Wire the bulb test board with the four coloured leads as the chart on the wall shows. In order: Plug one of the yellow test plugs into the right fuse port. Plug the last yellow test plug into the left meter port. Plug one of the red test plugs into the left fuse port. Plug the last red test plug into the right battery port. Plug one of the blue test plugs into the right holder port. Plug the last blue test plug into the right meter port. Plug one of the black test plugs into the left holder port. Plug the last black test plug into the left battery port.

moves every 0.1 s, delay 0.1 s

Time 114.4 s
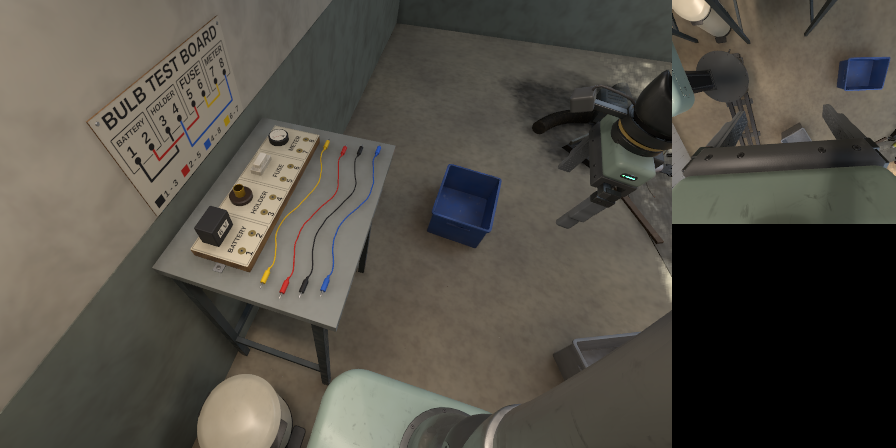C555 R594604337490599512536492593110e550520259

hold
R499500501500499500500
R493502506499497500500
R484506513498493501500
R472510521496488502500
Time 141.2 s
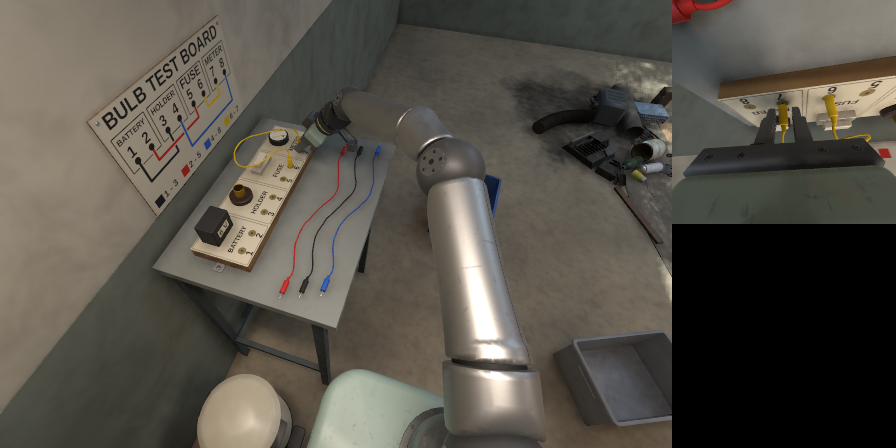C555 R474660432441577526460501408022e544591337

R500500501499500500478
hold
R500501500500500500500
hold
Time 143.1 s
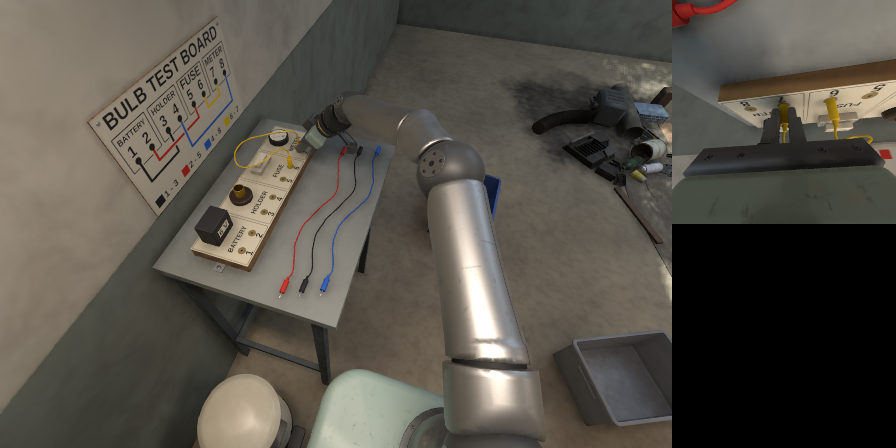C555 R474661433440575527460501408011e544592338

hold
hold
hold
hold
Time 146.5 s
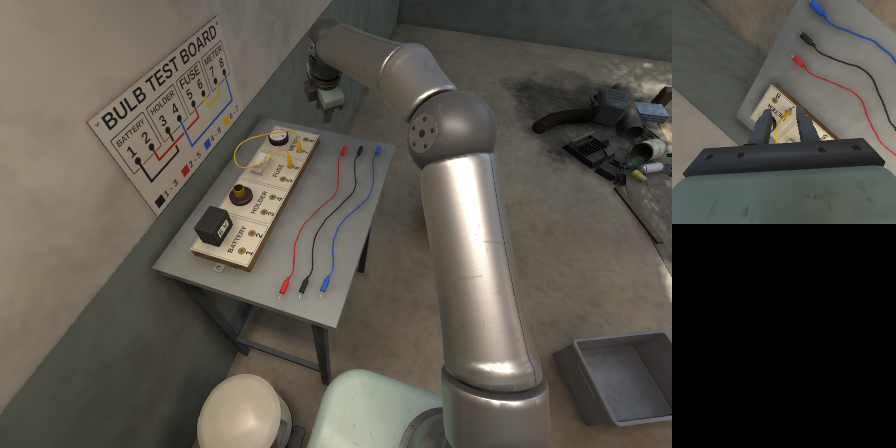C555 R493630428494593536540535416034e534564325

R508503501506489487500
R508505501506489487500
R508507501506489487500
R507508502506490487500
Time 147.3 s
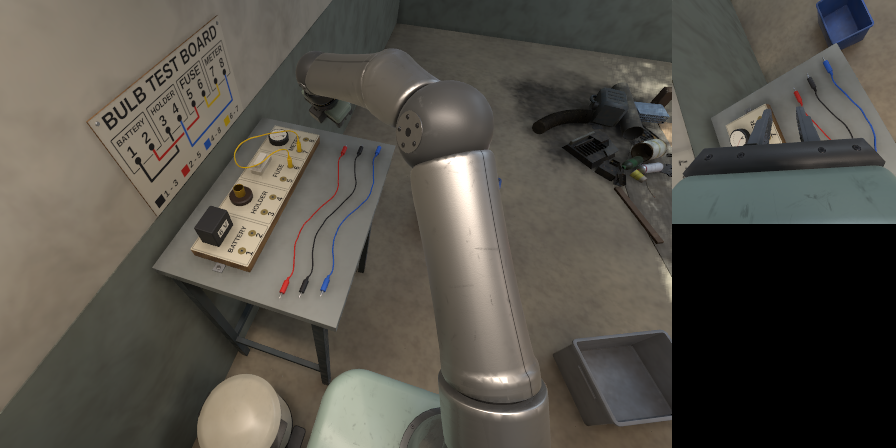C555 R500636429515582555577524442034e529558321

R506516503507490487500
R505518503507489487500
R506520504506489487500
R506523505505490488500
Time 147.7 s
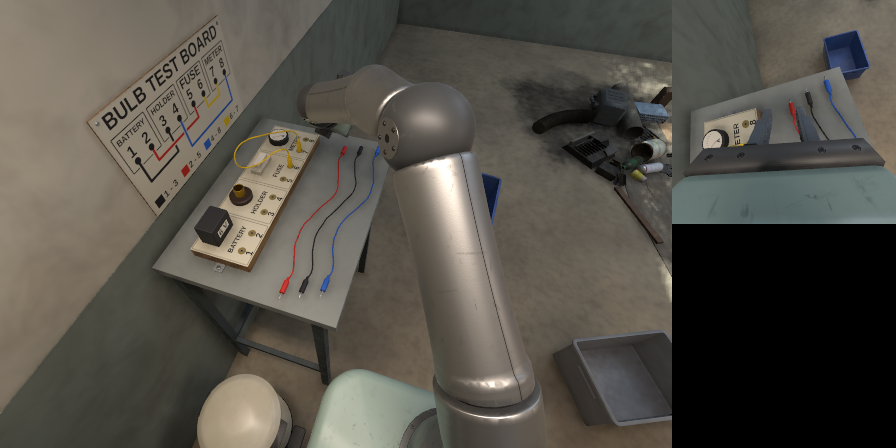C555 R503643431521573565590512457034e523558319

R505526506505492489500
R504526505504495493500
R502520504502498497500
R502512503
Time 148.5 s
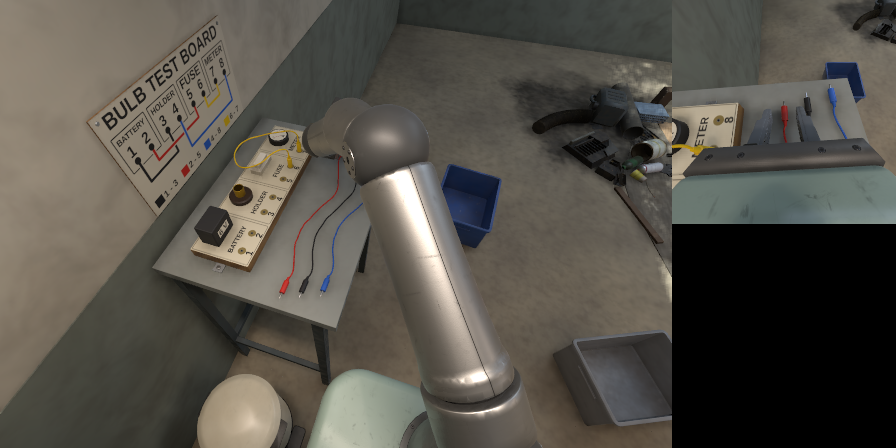C555 R505657434524564573595500470034e515566322

R501505504500499500496
R503514510
R504521512499500500500
R503524510
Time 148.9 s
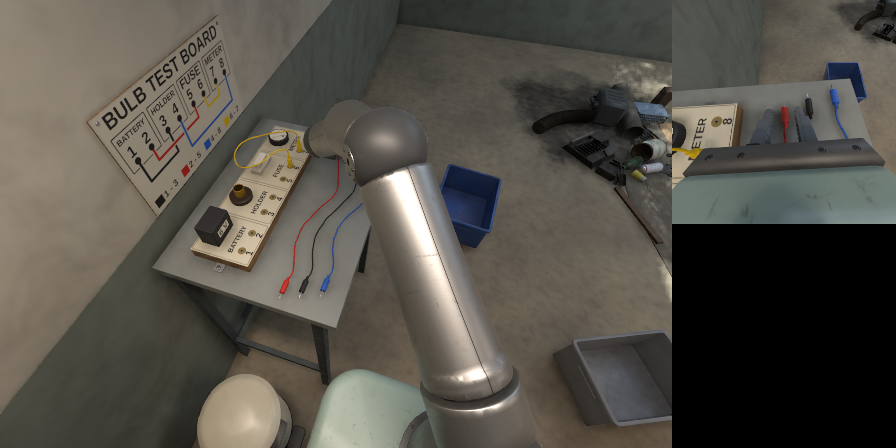C555 R506660436523564573596500470030e515569324

R502521507
R501516504
R500509502
R500504501
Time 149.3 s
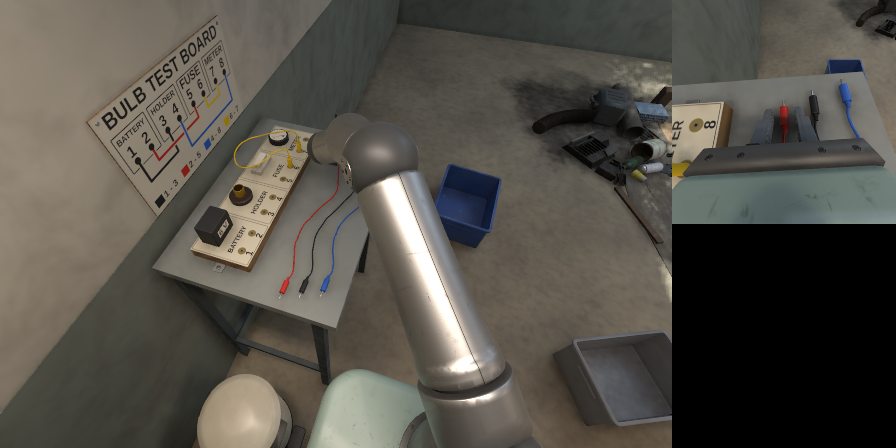C555 R507669439523564573595499470030e514577327

hold
hold
R500500500500500500470
hold
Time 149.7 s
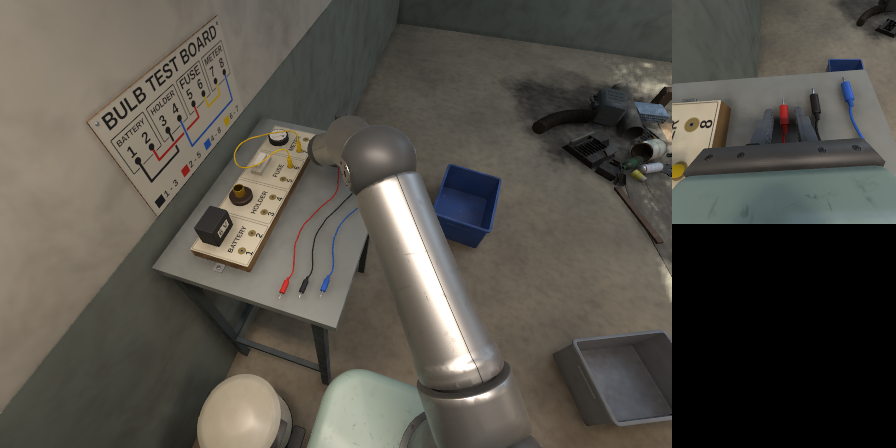C555 R507670440523564573595500470030e514577328

hold
hold
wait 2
R499488499
R498476498499501501500
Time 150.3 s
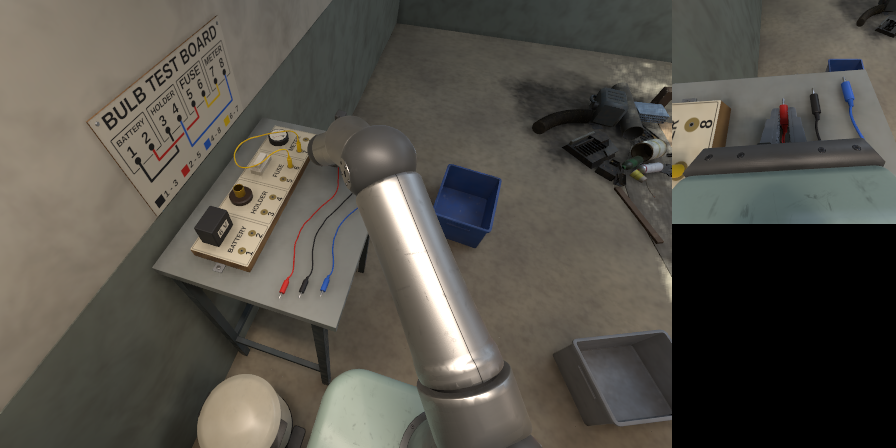C555 R507670440523564573595500470011e514577328

R496467494497504506500
R493466491495507510500
R491469489494510512500
R491476488493511513500
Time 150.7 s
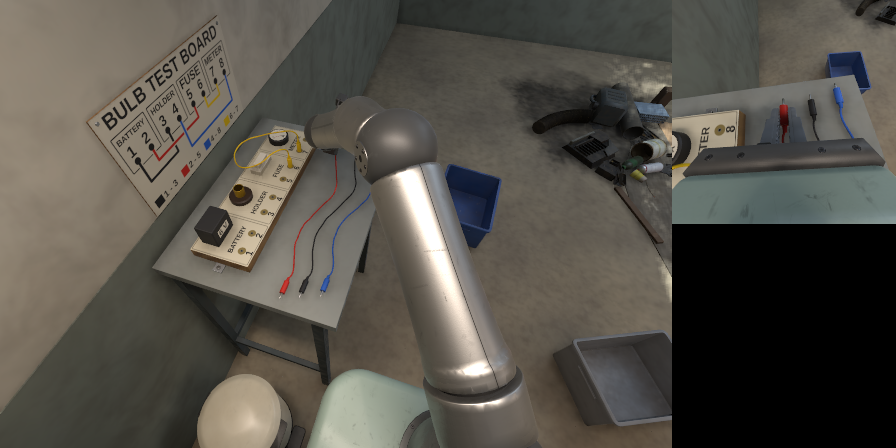C555 R505657437522569569593506464011e520568325

R490482487493510513500
R489483486493510513500
R488486485493511513500
R488487484493511514500
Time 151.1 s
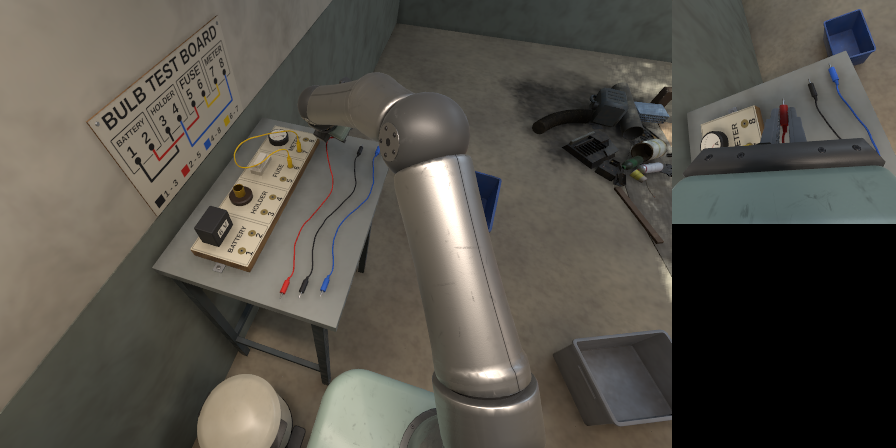C555 R500648431517580558583520448011e526563323

R487489483493510514500
R487491483493510513500
R486493483493511513500
R485495483493511513500
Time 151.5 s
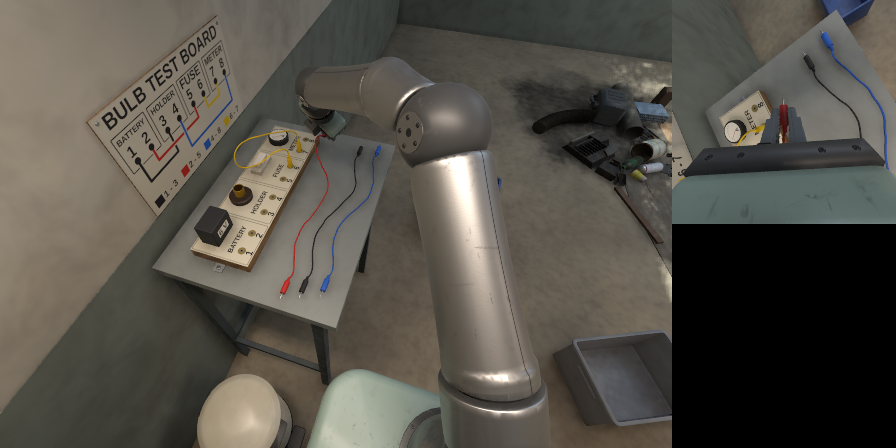C555 R495642424508588547568530433011e530559321

R486497483492510513500
R486498484493510514500
R486499485493511514500
R485500485493510513500
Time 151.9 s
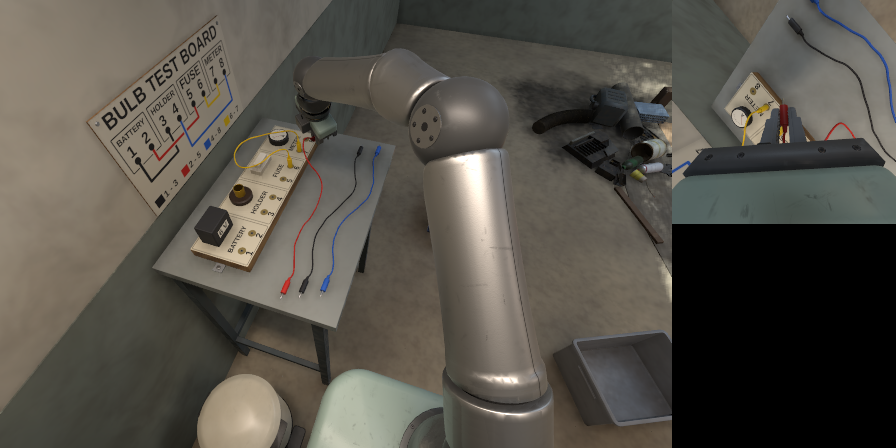C555 R488641416496593537549534420011e533557320

R485502486493510513500
R485503487493511513500
R485505489493510513500
R486506490493510514500
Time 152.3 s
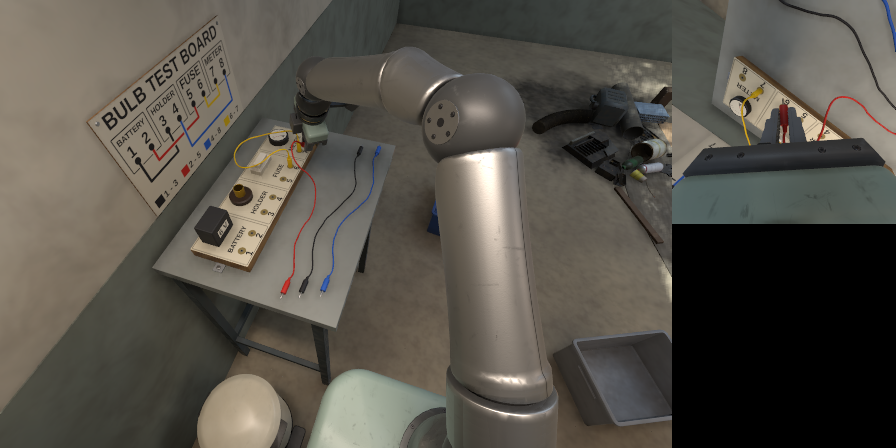C555 R481641410482594529528533410011e536556320

R487506491493511514500
R486506492493511513500
R486508493493510513500
R487509495493510514500
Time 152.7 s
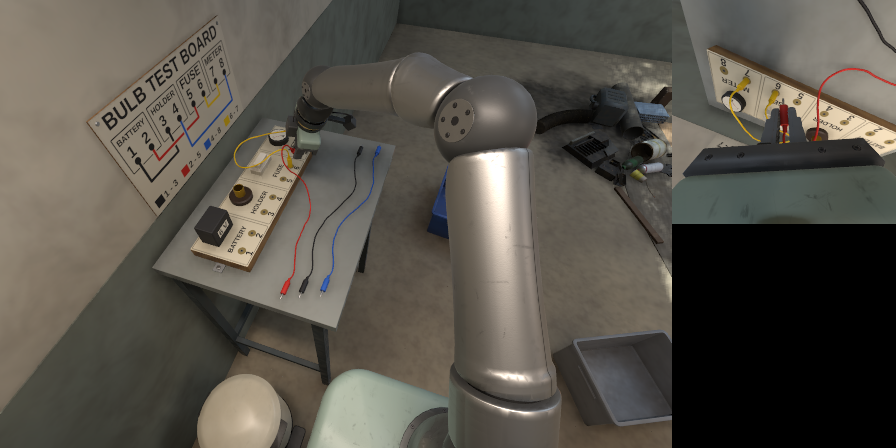C555 R475644406467592523506526404011e540557322

R488509497493510514500
R489509497494510513500
R490510497494511513500
R491511499493511513500
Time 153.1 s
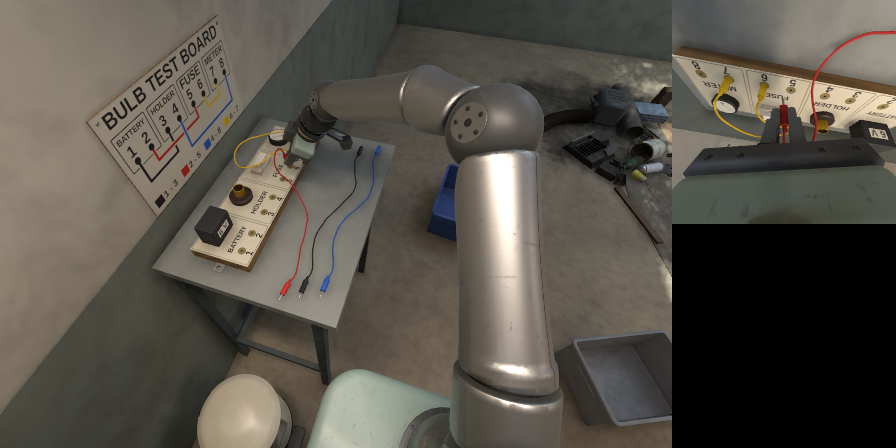C555 R469648404452585520486515402011e545561324

R491512500493509512500
R492512501495507510500
R495511501497505507500
R498509500
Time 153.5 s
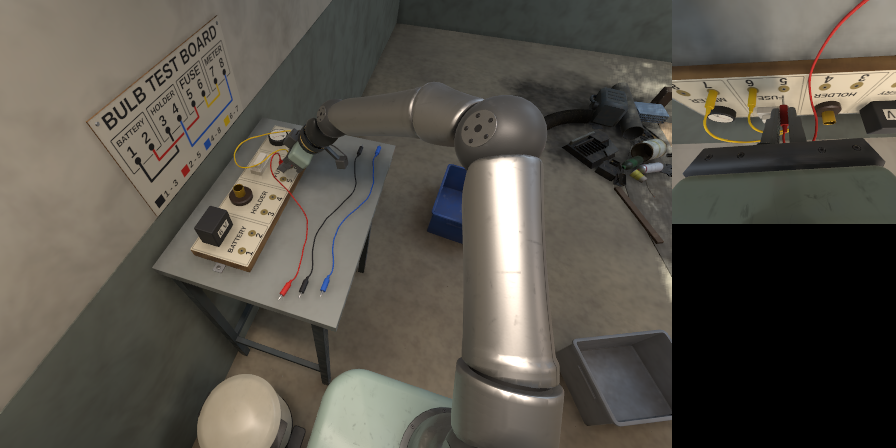C555 R465653404440577520470502405011e550568328

R499505500
hold
hold
hold
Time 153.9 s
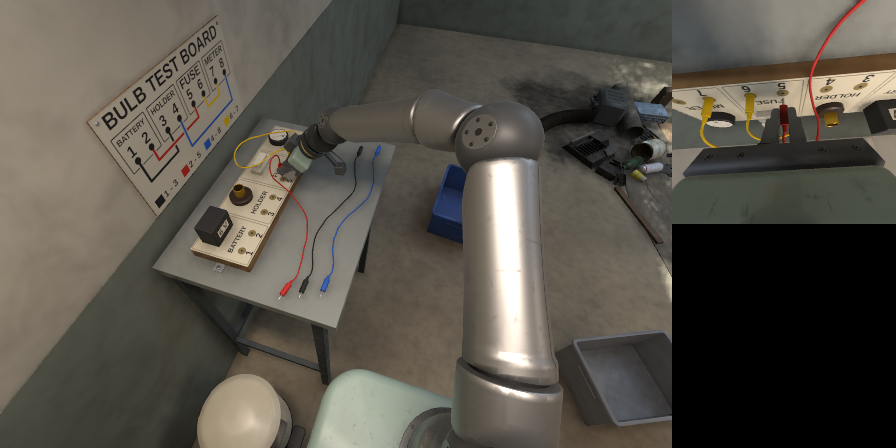C555 R465656404438576521468500405011e551570329

hold
R501502500
R502504500500500501500
R501506500
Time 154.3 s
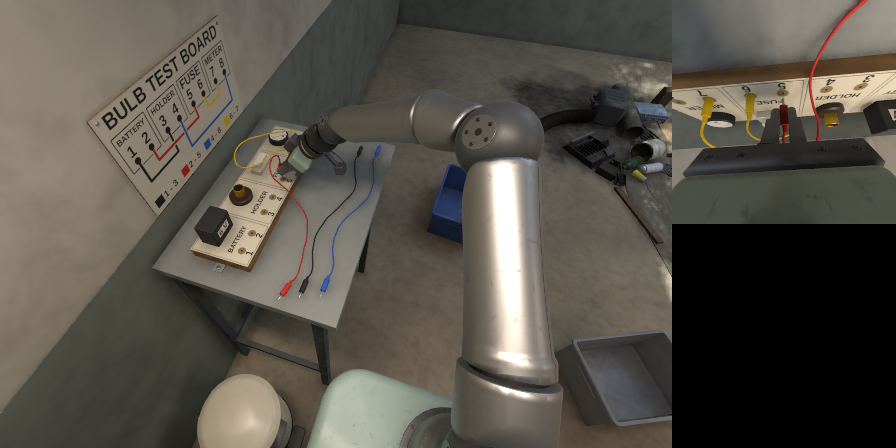C555 R465656404438576521469500405011e551570329

R500506499
R499505499
R500505500
R501506500
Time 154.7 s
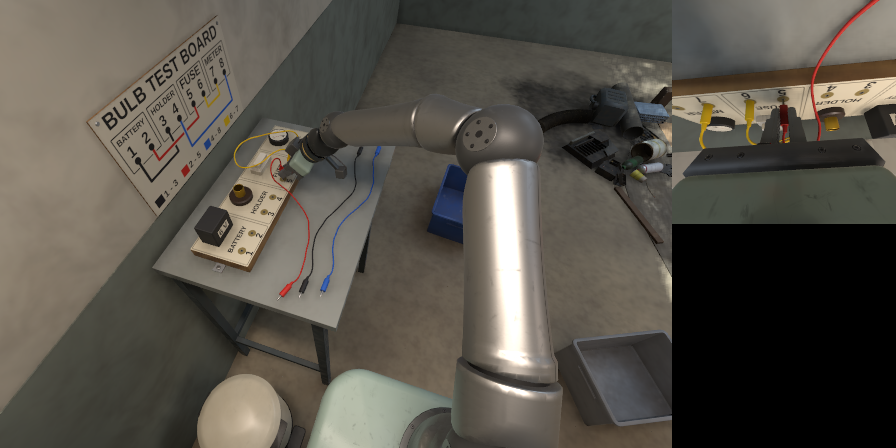C555 R465658404438575521469500405011e552572330

R500507500
R500509500
R501509500
R501510500500500499500
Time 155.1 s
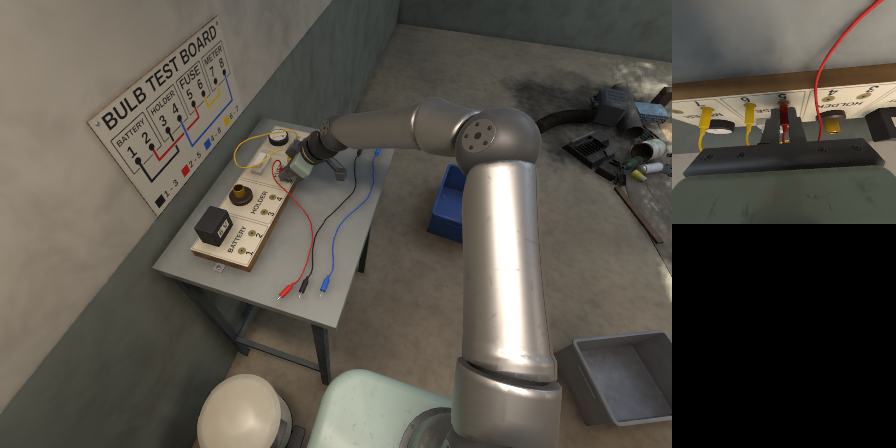C555 R465660404437575521469500405011e552573331

R501512500
R501514500
R500515500
R501514500
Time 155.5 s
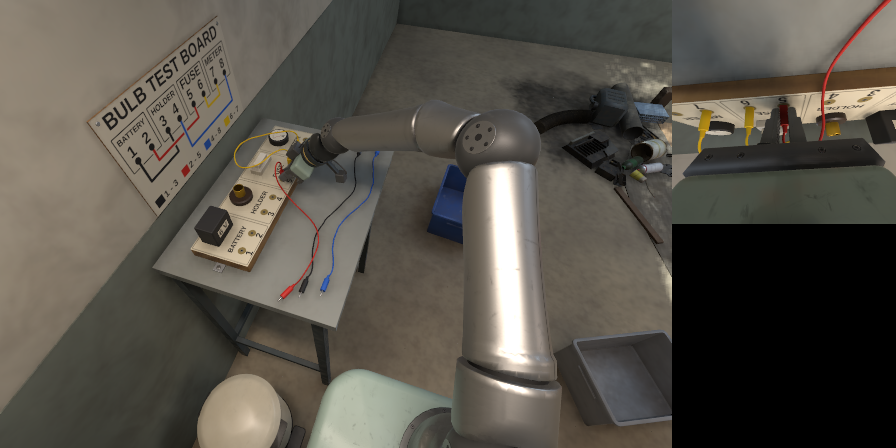C555 R465662404437574521469501405011e553574331

R501516500
R500501501500500500500
R500501500499500498500
hold
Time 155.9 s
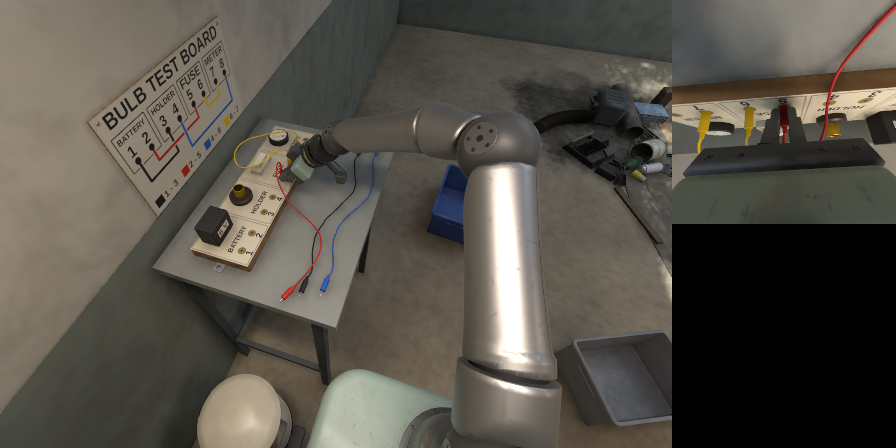C555 R465662404436574522469500405011e554575331

hold
hold
hold
R501500500
R501499500500500499500
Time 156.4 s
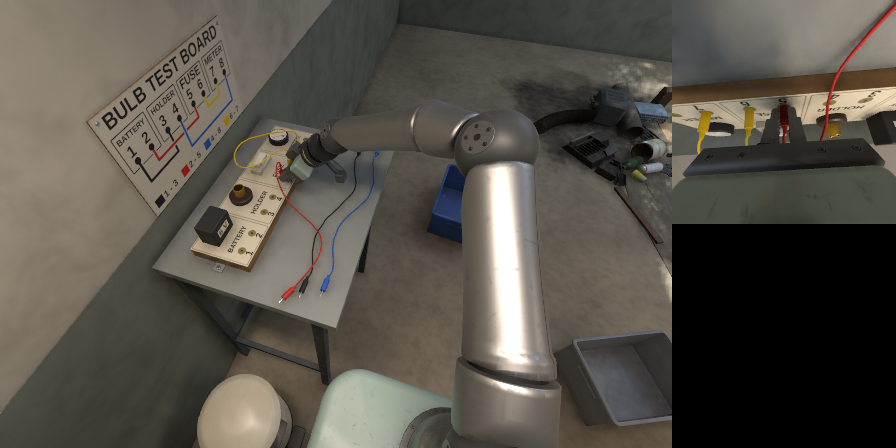C555 R465662404437575521469500405011e552574331

hold
hold
R501499500500500500517
hold
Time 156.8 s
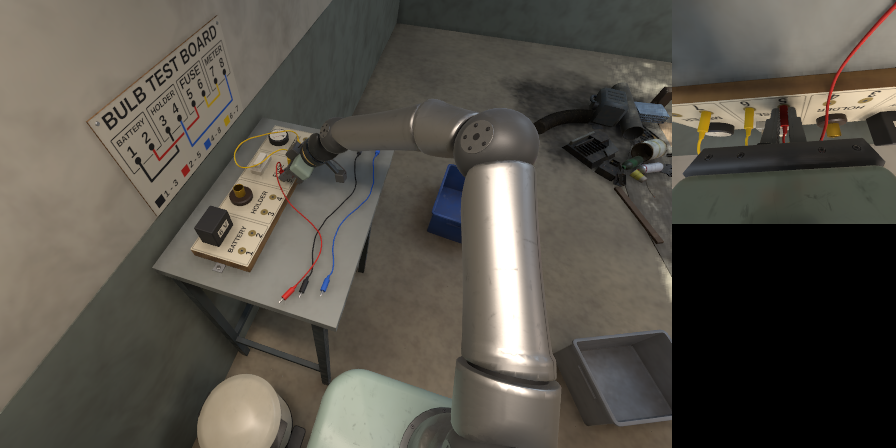C555 R465662404438575521469501405011e552573331

hold
hold
R502496499
R507488497
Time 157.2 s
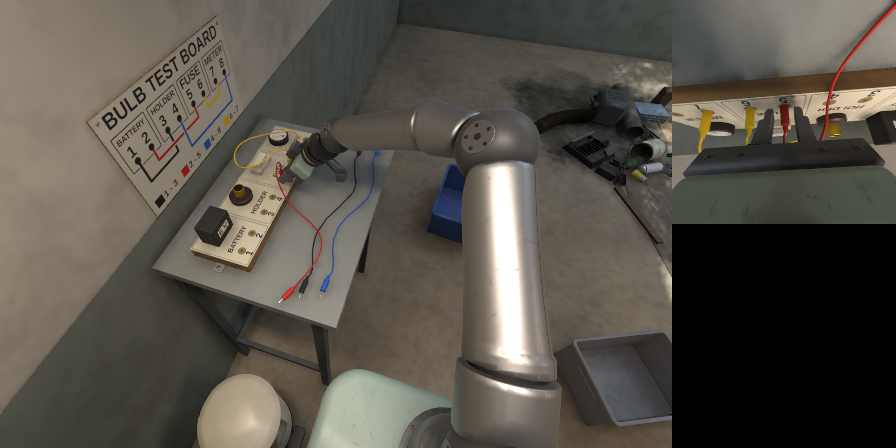C555 R465661404438575521469501405028e552573331

R513480495497502499500
R516474493493506498500
R514475491490508497500
R511481492488510496500
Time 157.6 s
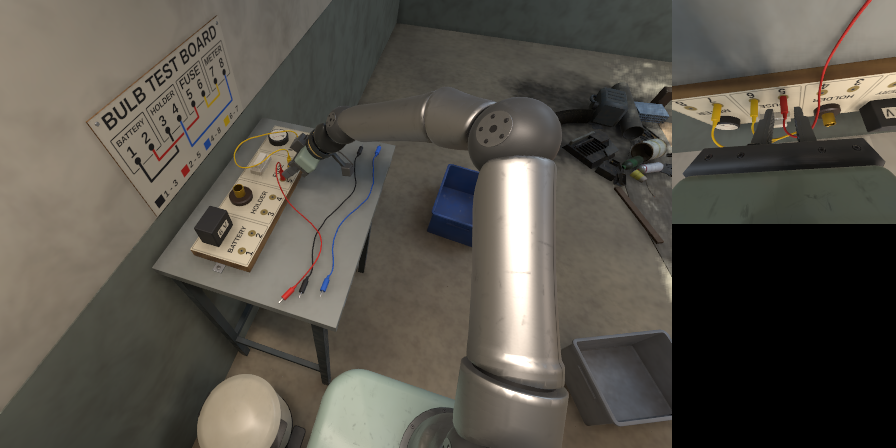C555 R470653402440577520464496407028e554566326

R508487493487511496500
R506489492486511496500
R506490490486511496500
R506491489487511496500
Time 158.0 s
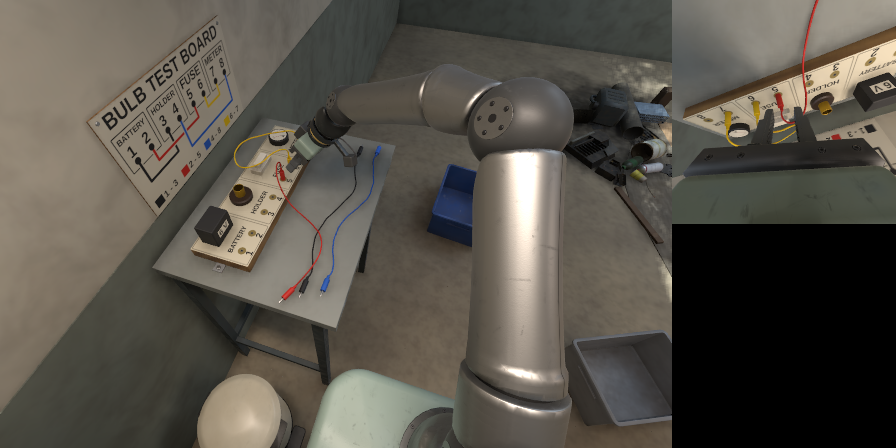C555 R474646398447584513449481416028e549558322

R505492488487512496500
R504493487486512496500
R503493485486511496500
R503495483487511496500
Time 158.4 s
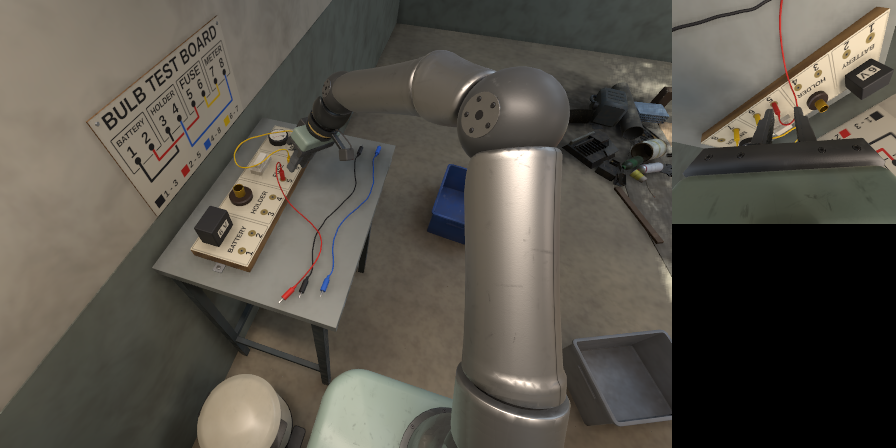C555 R476642393454588504434468432028e544553318

R504496483487511496503
R503497481486511497500
R503498480486511497500
R502498478487511496500
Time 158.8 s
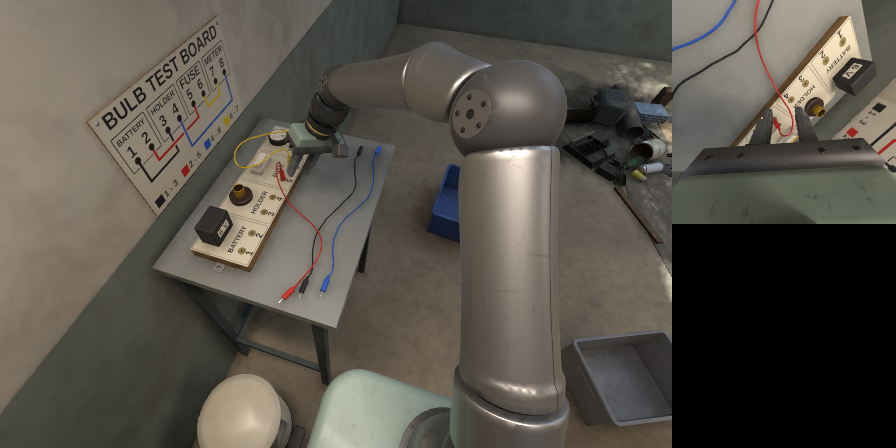C555 R478640385458591493421460453031e541550316

R502499477487511496500
R502501476486511496500
R502502476486511496503
R501502475486511496500
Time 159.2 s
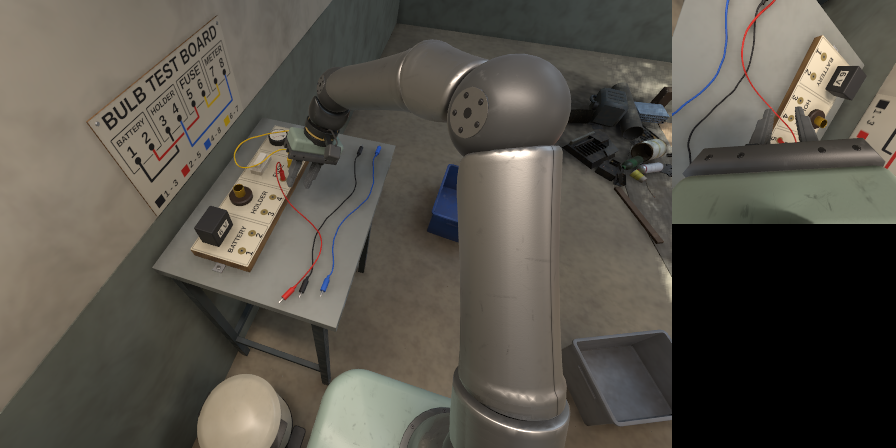C555 R479640375461590481413458476031e539548313

R501503474486511496503
R501504473487511496500
R501505473487511496500
R501505473486511497500
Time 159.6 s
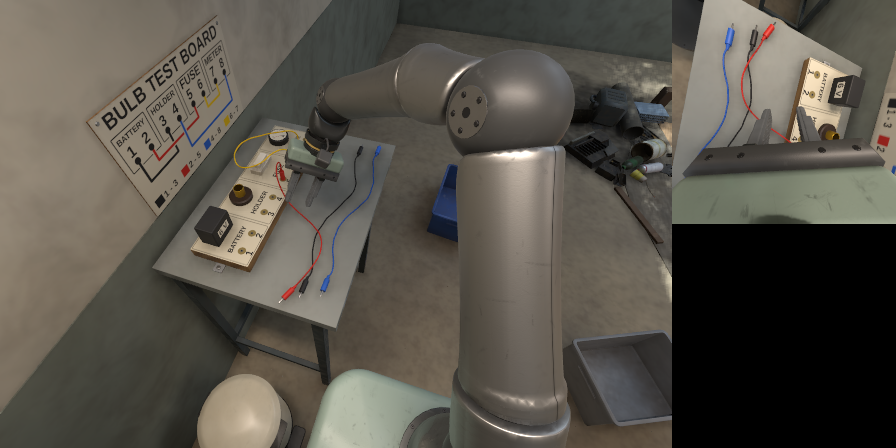C555 R479641363462587469408461501036e538546311

R501506473486511497500
R501507473487511496500
R500508473487511496500
R500509474486511496500
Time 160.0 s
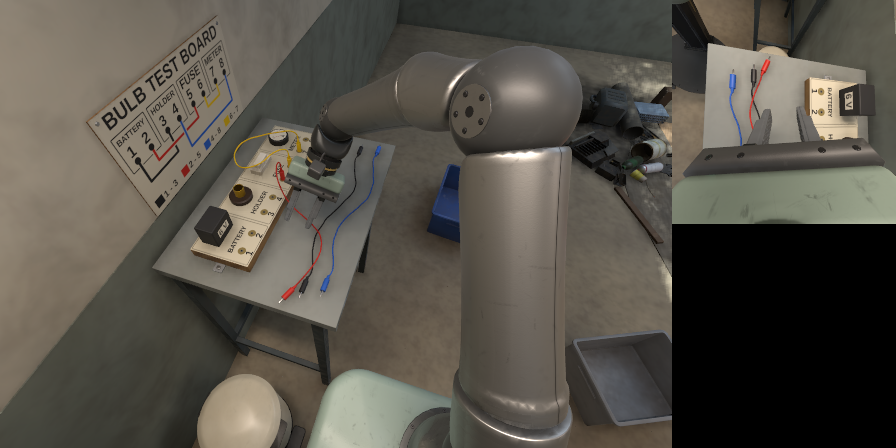C555 R479644351461582458408468524036e538544310

R501509475486511496500
R500509476487511496500
R499510477487511497500
R498511479486511497500
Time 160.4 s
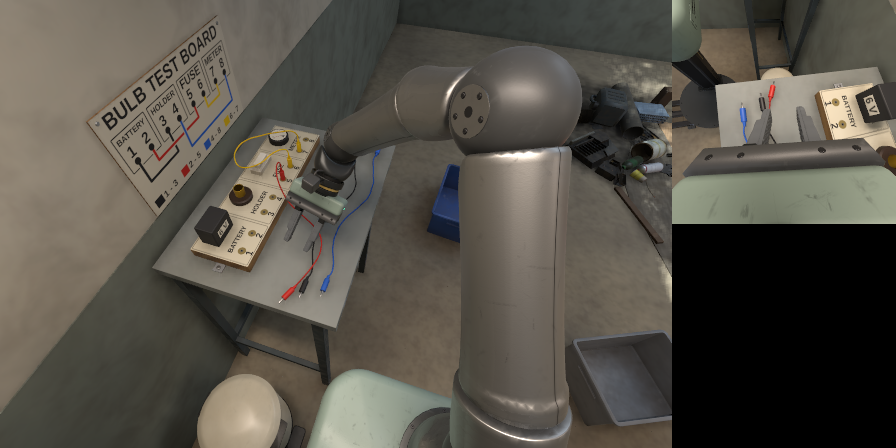C555 R479648339457575449413481546036e538545310

R498511481487511496500
R498512483489510497500
R498512486492507498500
R497513490495504498500
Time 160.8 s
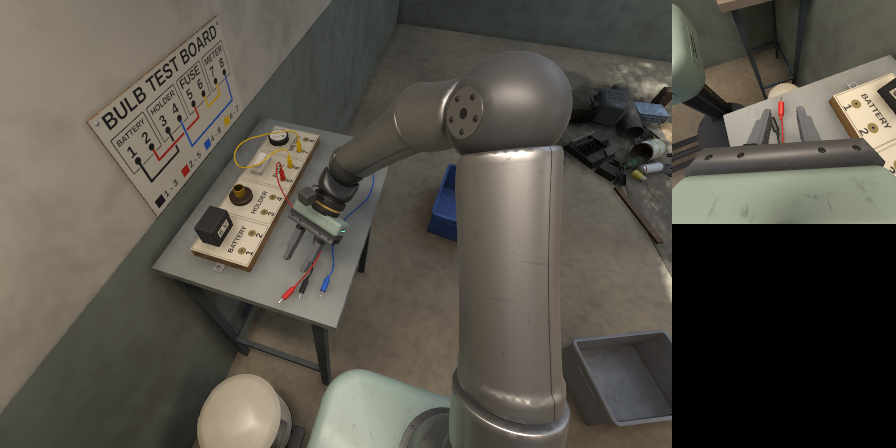C555 R478653330451566443422496562036e538547313

R497510492
R499504497499500500500
hold
hold
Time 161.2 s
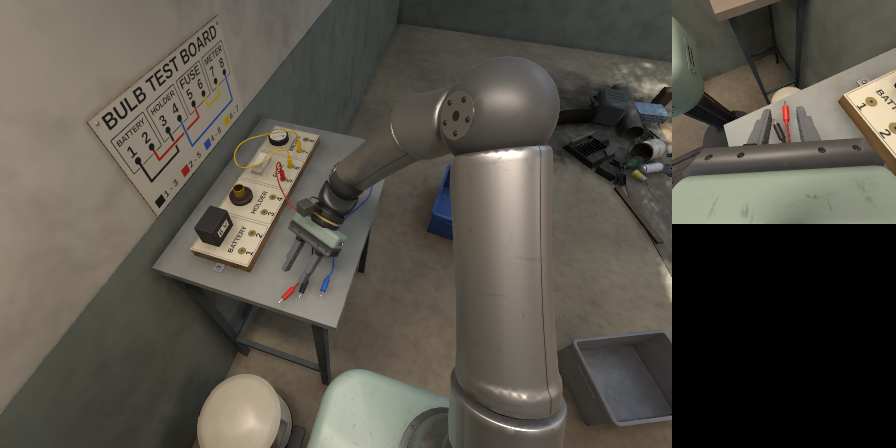C555 R477657327450564441424500565036e538549315

R500500500
R497505497501500500488
R493514493
R491520491
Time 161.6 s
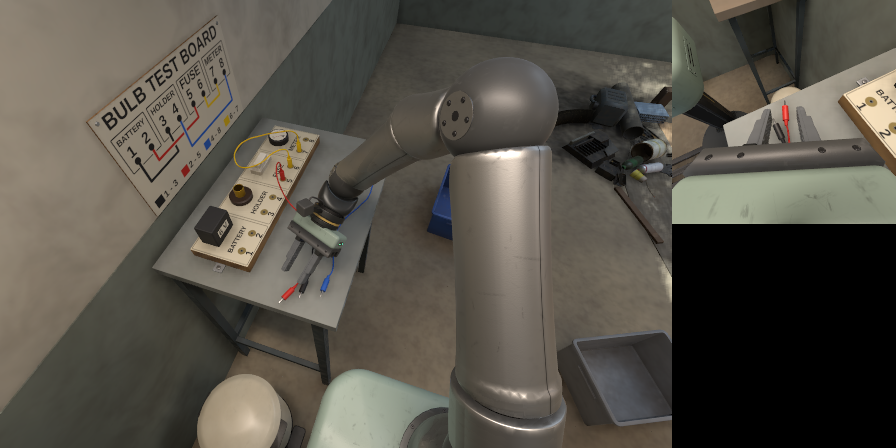C555 R477658327450564442424500565034e538549315

R492524492
R495522494
R497516496
R499509498501501500500
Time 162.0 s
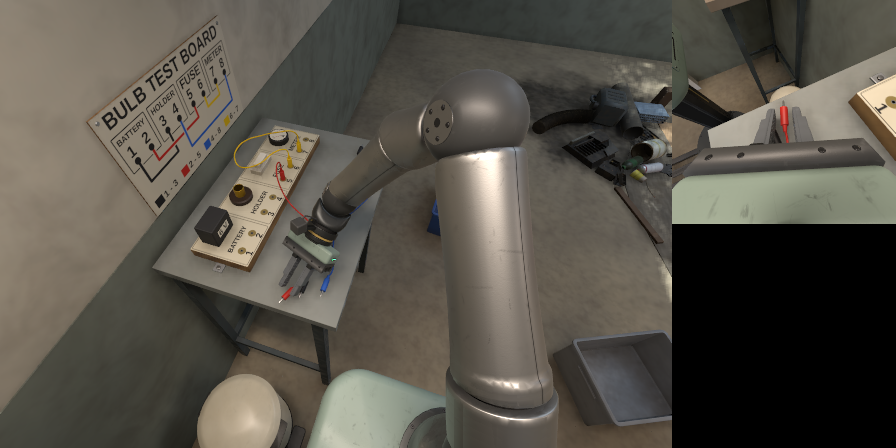C555 R474668323450564441424500565024e535555319

hold
hold
hold
R500500500500500500477
hold
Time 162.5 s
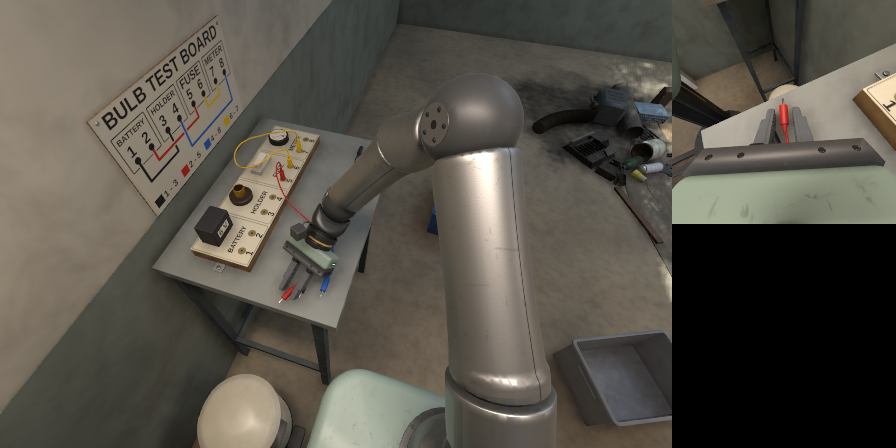C555 R473670323450565442424499565024e535556320

hold
hold
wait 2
R499489502501499500500
R498478504503498500500
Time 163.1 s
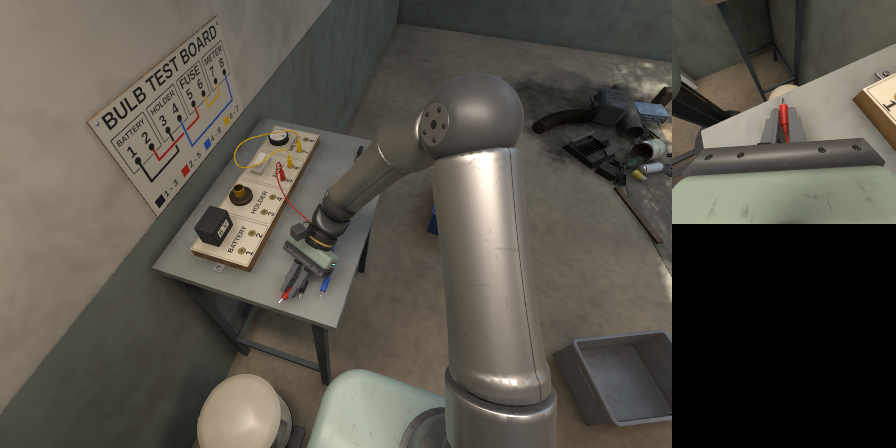C555 R473670323450565442424499565011e535556320

R497475506508494500500
R496478509513491500500
R496482510515490500500
R496485511515490500500
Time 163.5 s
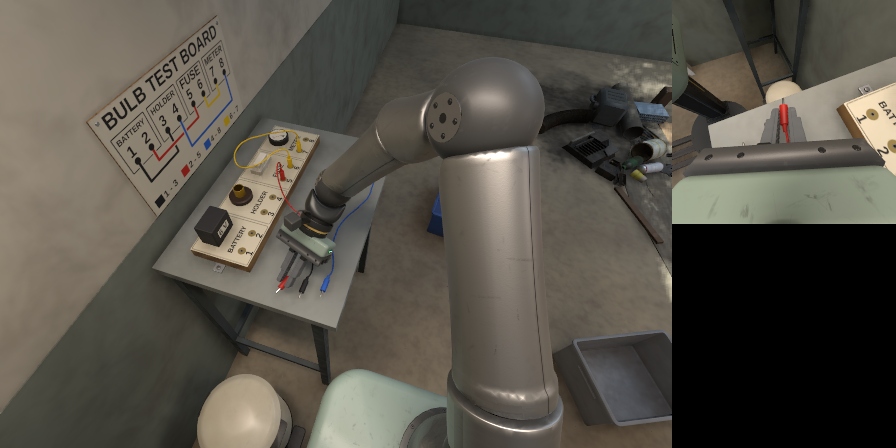C555 R472660326455571447419492558011e534548313

R495487513516490500500
R495488513516490500500
R495490514515490500500
R495491515515490500500
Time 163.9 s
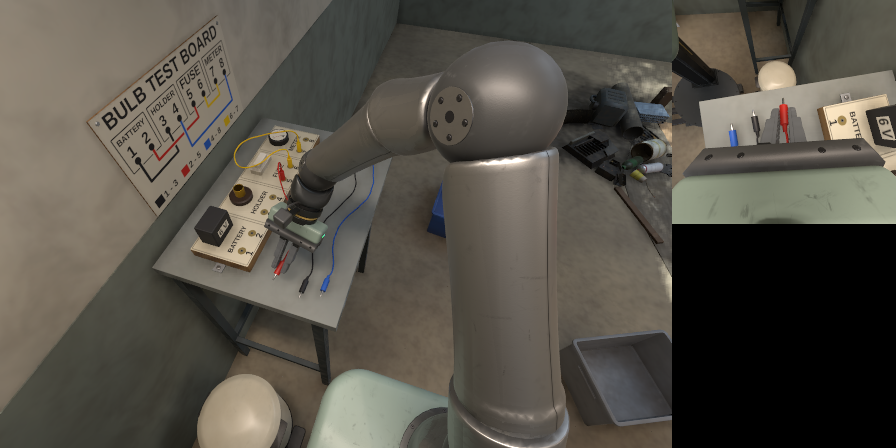C555 R470654331462583459411480541011e532541305

R494491515516490500500
R494492515516490500500
R493494516515490500500
R493495516515490500500
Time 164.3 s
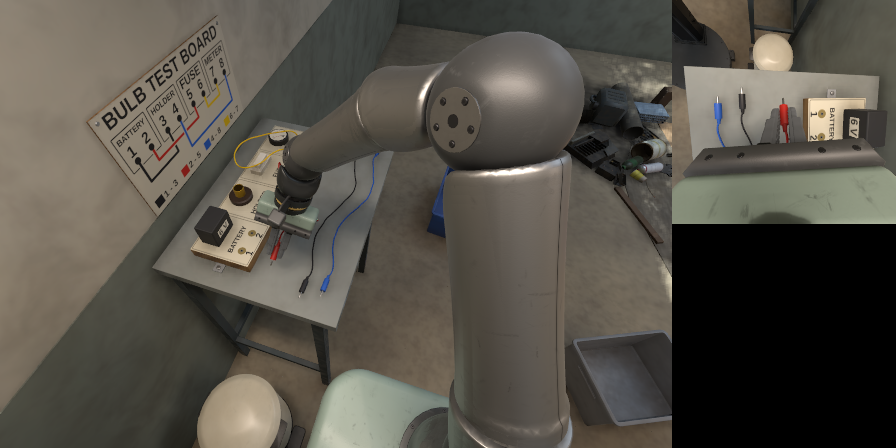C555 R468650338467591474406472521011e529537300

R493495515516490501500
R493496514516490501500
R492498514516490500500
R491498514515490500500
